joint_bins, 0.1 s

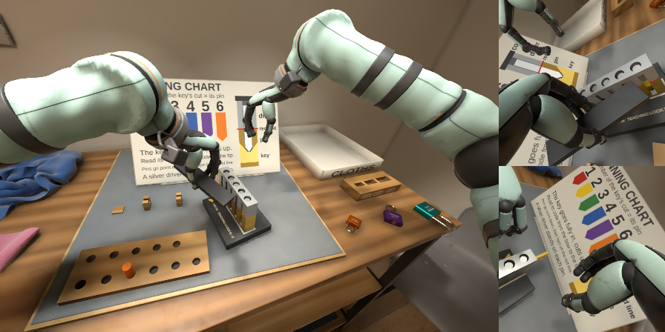R joints 117 66 -68 82 128 -91 41, 632 -163 188, -10 1 -100, 84 54 -7, 27, tips 12 20 105, 18 59 105, 4 60 106. L joints 112 45 -60 95 107 -84 52, 566 -38 134, 2 -2 -100, -65 76 -3, 27, tips 14 -14 106, 19 -53 106, 4 -54 104. Torso joints 110. Base. Head -16 17. Camera 257 -26 374, 78 -26 -57, -26 -96 9

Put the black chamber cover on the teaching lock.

128 128 128 128 128 128 128 87 128 128 128 128 128 128 128 128 128 127 121 132 119 135 128 110 37 128 128 128 128 128 128 128 128 128 128 128 128 128 128 128
